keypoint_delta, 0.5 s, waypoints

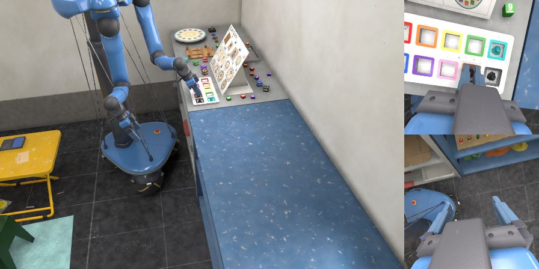R -388 1111 1385, 43 90 6, 14 0 -99, 94. L -63 1073 1700, 44 90 7, 16 0 -99, 12. Base. Camera 1884, -3 63 77, 100 4 0

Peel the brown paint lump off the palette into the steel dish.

R500500500 L501482503497501511501501488 B500500500
